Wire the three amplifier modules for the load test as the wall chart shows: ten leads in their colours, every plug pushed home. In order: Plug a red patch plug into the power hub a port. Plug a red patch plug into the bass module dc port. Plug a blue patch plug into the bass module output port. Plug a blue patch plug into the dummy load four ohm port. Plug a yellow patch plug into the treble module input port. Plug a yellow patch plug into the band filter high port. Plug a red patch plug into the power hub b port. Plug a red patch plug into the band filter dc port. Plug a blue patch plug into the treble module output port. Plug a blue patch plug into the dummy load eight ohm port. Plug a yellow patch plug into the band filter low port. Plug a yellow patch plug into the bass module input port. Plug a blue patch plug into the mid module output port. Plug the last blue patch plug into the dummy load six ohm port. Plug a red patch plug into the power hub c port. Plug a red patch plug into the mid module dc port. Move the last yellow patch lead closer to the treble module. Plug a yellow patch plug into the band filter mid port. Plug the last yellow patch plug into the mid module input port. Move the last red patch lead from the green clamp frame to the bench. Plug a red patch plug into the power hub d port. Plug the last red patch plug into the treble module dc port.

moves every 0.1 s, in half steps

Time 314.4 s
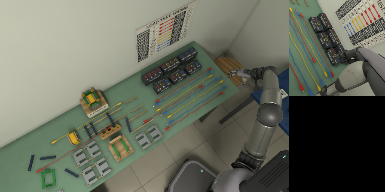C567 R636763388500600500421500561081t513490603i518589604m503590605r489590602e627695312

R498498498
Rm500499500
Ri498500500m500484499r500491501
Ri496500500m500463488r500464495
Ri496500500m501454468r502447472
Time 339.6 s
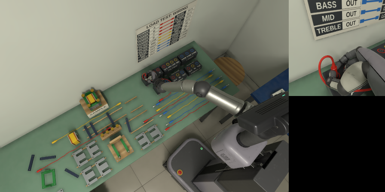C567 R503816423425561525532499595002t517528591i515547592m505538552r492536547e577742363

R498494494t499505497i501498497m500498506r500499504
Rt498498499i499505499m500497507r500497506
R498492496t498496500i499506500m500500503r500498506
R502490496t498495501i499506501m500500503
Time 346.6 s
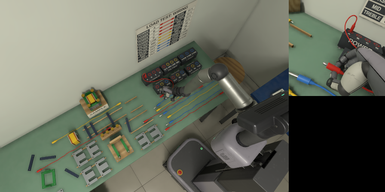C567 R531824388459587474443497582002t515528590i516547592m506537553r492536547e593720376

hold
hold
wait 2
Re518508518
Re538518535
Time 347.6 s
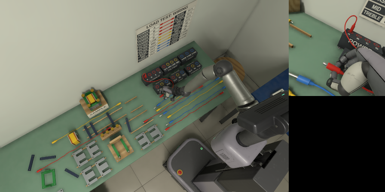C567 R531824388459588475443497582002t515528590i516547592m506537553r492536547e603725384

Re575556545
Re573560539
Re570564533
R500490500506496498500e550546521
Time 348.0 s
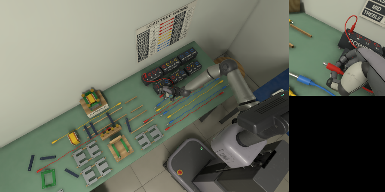C567 R531824388459588474443497582002t515528590i516547592m506537553r492536547e614733391

R498480502518490492500e522508508
R496468502528484488500e492472494
R494460502538480484500e472448484
R494456502542478481500
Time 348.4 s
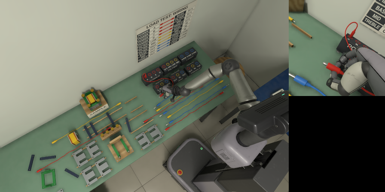C567 R531820388465592482438491578002t515528590i516547592m506537553r492536547e615732391

R494454504544478481500
R494454504544478481500
R494454504544478481500
R494456504544478479500
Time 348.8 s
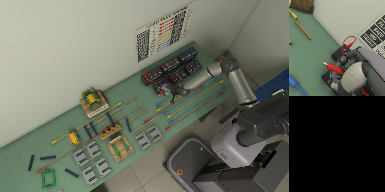C567 R530814390475597501427480566002t515528590i516547592m506537553r492536547e609722387

R494456502544478479500
R494456502544478479500
R494456504544478479500
R494458504544478481500e471454458
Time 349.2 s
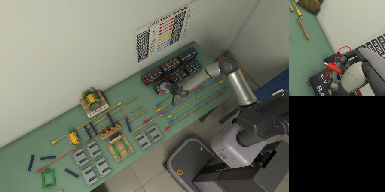C567 R530807391484596522418475551002t515528590i516547592m506537553r492536547e604713380

R496458504544478481500e473458458
R496460506544478479500e473464458
R494464508544480479500
R492468512544480479500
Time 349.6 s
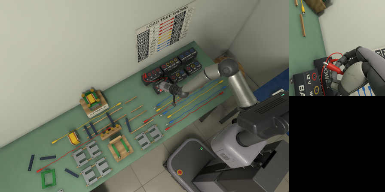C567 R529801393489590542410473535002t515528590i516547592m506537553r492536547e600707374

R492472514544478479500
R490476520544478481500
R490480522544478481500
R488484526544478481500
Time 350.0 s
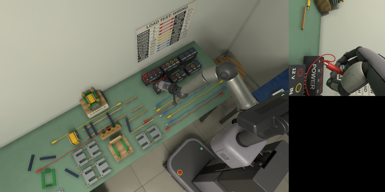C567 R528797397492579561405476518002t515528590i516547592m506537553r492536547e595704368

R488488530544478481500
R488494532544478481500
R488500534544478479500
R488510534544478479500
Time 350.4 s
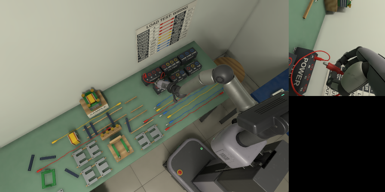C567 R526795402491563577401484502002t515528590i516547592m506537553r492536547e591705364

R488524534544478479500e470542500
R490548528536480484500e474558516
R494572520526486490500e474576524
R496582510
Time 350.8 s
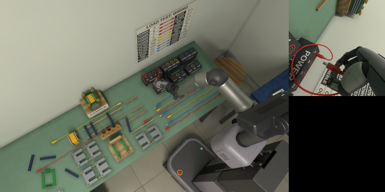C567 R524800408487547587401494489002t515528590i516547592m506537553r492536547e586713365

R498580504
R500566498
R502552498
R502536498
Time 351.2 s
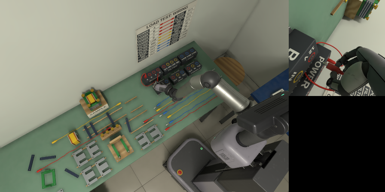C567 R524812408486545588401495487002t515528590i516547592m506537553r492536547e583723367

hold
hold
hold
hold
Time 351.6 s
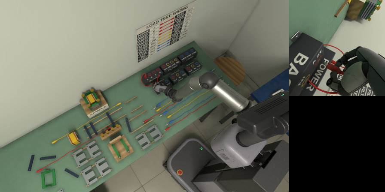C567 R524815409486545588401495487002t515528590i516547592m506537553r492536547e582726367

R500500498506500504500
R500502498510500508500
R500504498514500510500
R500504498514500512500
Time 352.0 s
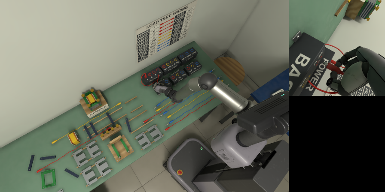C567 R524815409485540590401492487002t515528590i516547592m506537553r492536547e581728367

R500506498
R502508498
R502512498
R500514498
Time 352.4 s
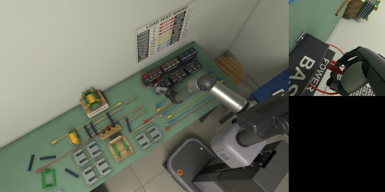C567 R524816409484537591401489487002t515528590i516547592m506537553r492536547e581731367

R500516498
R500514498
R502512498
Rt502505498i501494497
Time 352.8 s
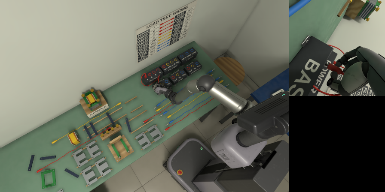C567 R524818409484537592401489487001t514528590i516547592m506537553r492536547e580733367

Rt503506498r500501500
Rt501507497i501493496
Rt501508497i501492496
Rt502508497i502491495
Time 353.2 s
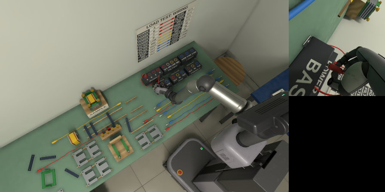C567 R524818409483537592402489487000t513529589i516546591m506537553r492536547e580733367

Rt502511495i502489493
R502502498500500504500t503516492i502484489
R502504498498500510500t503516491i501484488
R500508496498500514500t503516491i502483488
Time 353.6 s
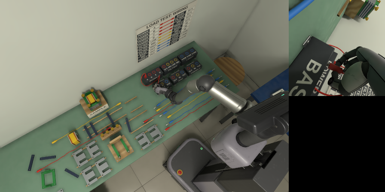C567 R524818409482536592402486487000t513531589i516545591m506538553r492537547e580734367

R500512494496500516500
R502516494496500516500t504516491r500500499
R506518494496500516500
R506520498496500516500
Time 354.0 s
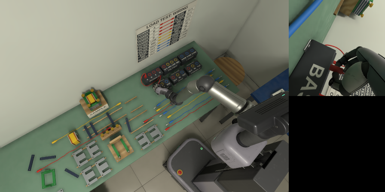C567 R524819409479536591404477487000t511531589i516545591m506538553r491537547e581737368

R506520500498500516500
R502522500
R500524500498500506500
R498524498
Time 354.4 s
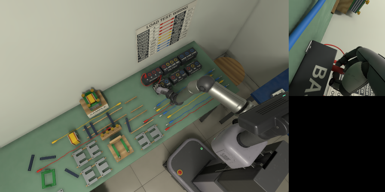C567 R524820409477536590405472487000t511531589i516545591m506538553r492537547e582739369

R500522496
R500520494
hold
hold
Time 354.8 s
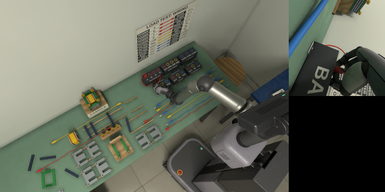C567 R524821409477538590405472488000t511531589i516545591m506538553r492537547e582739369

hold
hold
R502506492508500494500t505514493i503485490r500499501
R502498492510500484500t504507497i501494495m500499503r500498504
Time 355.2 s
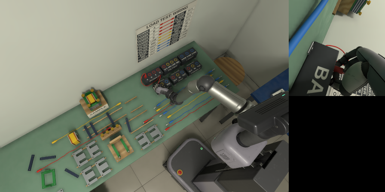C567 R524821409478538590404474487000t511531589i516545592m506537553r492536547e582739369

R502496494510500474500t503497501i499505500m500500505r500498506
R500494494508500470500t503494502i499508500m500499506r500500506
R500494496506500478500t503494502i499508500r500500506
R500490496t503495501m500500503r500499504e498486496
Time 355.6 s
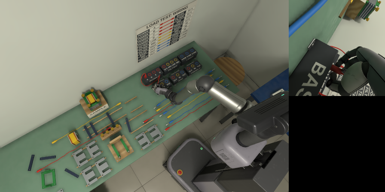C567 R524820409483537591402488486007t514525591i515554592m506536559r492535555e580735367

R504484484502500494500t501498500i500501500m499501505r500499502e502478498
R506470472m500500503
R506448466t499501500r500500499
R504428470
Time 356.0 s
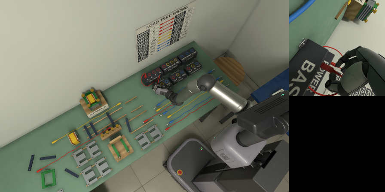C567 R525817406483537591401490486009t515524591i515554592m505536563r492534556e580731366

R502400478
R504384486498502502500t500498500i500502500
R504390484488506506500
R506412480476512510500e544414497
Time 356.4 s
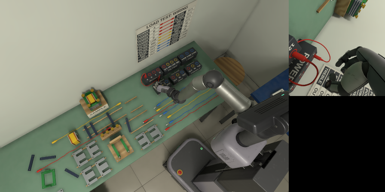C567 R525799403484539591401488488010t514523591i515556592m506536562r492534555e583716363

R506444474466516514500
R506472472460518519500
R506494472456520519500
R506508472456520519500
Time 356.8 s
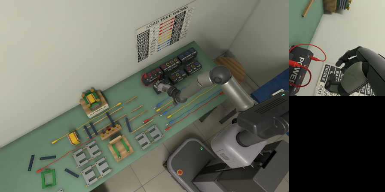C567 R526795399488554583402479499011t514523591i515556592m506536562r492534555e589708365

R506516474456520519500
R508520474456520519500
R508522474456520519500
R508522474456520519500
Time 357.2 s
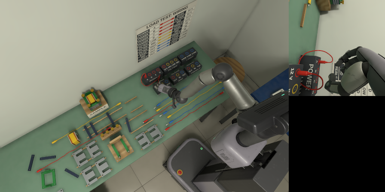C567 R528799394490573567406471518011t514523591i515556592m506536562r492534555e593709369

R508522474458520519500
R508524474456520519500
R508526476456520519500e528524538
R508526478456520519500
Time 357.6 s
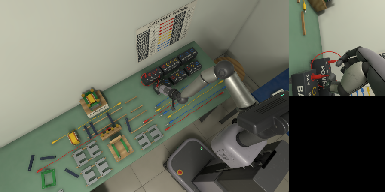C567 R529803390489586549412468535011t514523591i515556592m506536562r492534555e596711374

R508528480456518519500
R508528482458518519500
R506528482458520519500
R506530482458520519500
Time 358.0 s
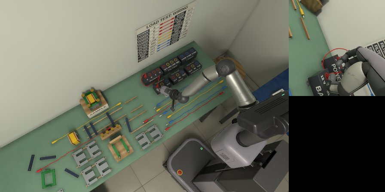C567 R530807387485593532418470549011t514523591i515556592m506536562r492534555e601716380

R506530484456520519500
R508532486456520519500
R508532486456520519500
R508534488456520521500
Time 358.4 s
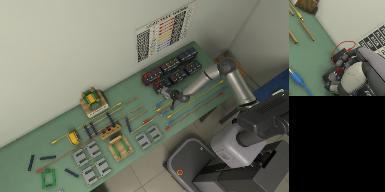C567 R531813384477597509428477566011t514523591i515556592m506536562r492534555e605722385

R506534488456520521500
R506536490456518519500
R506538490458518519500
R506538492458518519500
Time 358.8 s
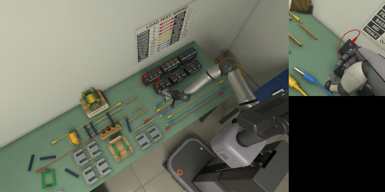C567 R531819382467594489437487577011t514523591i515556592m506536562r492534555e611729389

R506536492460518517500
R504530494466516514500
R504520496476512510500
hold
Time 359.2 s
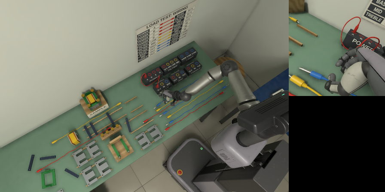C567 R532823381460589477444496583011t514523591i515556592m506536562r492534555e615737392

R500504498
hold
hold
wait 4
R498500496e506508502
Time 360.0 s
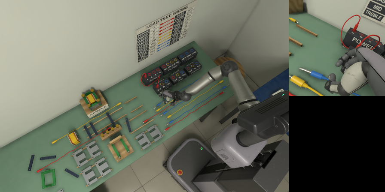C567 R532824381458587475445498584011t514523591i515556592m506536562r492534555e616738392

Re506510502
hold
R500498498
hold
hold
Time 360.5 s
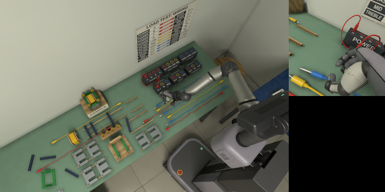C567 R531824381458588475445498584011t514523591i515556592m506536562r492534555e617739392

R492508492494492494500
R486516486486484490500
R478524478480478484500
R476528478478478482500
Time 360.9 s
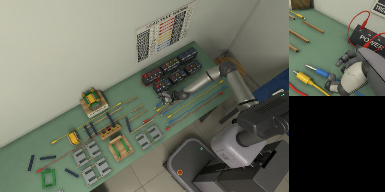C567 R530827378466588466439507579011t514523591i515556592m506536562r492534555e614738391

R478530480480480484500
R484530484484484488500
R490528490
R496524496
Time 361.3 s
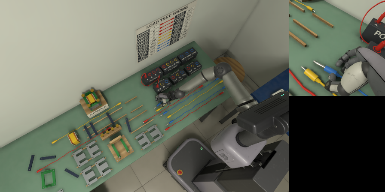C567 R527831376474586456433517573011t514523591i515556592m506536562r492534555e606737388

R496516500
R494510504
R490504506506500506500
R490502508514500512500
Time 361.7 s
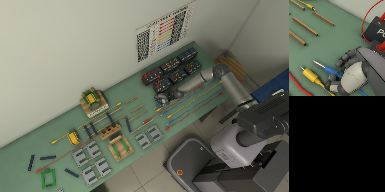C567 R526833377474586457433516573011t514523591i515556592m506536562r492534555e605739388

R492504506520500518500
R498506504524500522500
R500506502520500520500
R500506500514500514500
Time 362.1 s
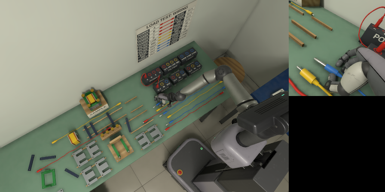C567 R526834378465587467432501573011t515523591i515556592m506536562r492534555e611747390

hold
hold
hold
R498502498t499505500i500496500
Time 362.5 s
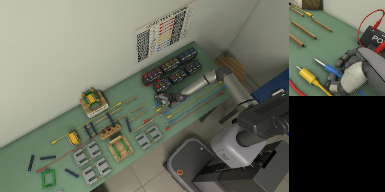C567 R525834378463587468432498573011t515523591i515556592m506536562r492534555e613749390

Ri500495500
Ri500495500
Rt500502500i501495500
Ri501495500
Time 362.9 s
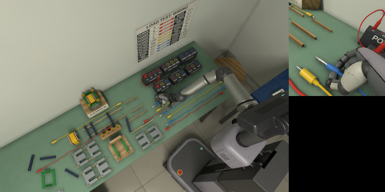C567 R525834378463587468432498573004t515527590i515550592m506536562r492534555e613749390

Rt500502500i501495500
Rt499499499i500499499
Rt500503498i501496497m500500498r500500499
Rt500507496i501493495m500500497r500500497
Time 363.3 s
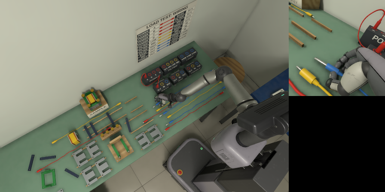C567 R525835378463587468432498573002t515527589i516547591m506536561r492534555e613749390

hold
R500498498t500503499i500497499m500500497r500500498
R500492498t500501500i500499500r500500498
R500482500m500500497r500500498
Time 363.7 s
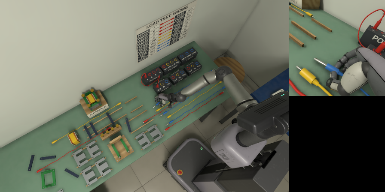C567 R525834378463587468432498573002t515527589i515547591m506536558r492534551e613749390

R502468504t500504499i501496498r500500498
R506456510m500500497r500500498
R510446520r500501498
R512444526
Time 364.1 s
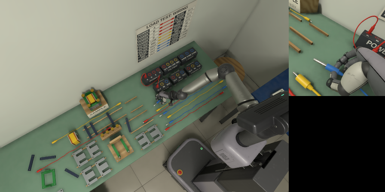C567 R526828380463587468432498573002t515528590i516547591m506536555r492534549e614744391

R510456522m500501499r500501499
Rt501504499r500501499
R502488504
hold
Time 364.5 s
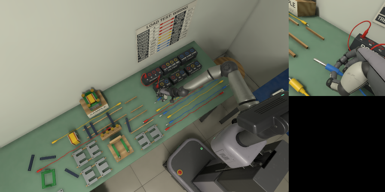C567 R527824382463587468432498573002t515528590i516547591m506537554r492536548e616739392

hold
hold
R500484502512496496500
R502468506524490492500
R504454512536484488500
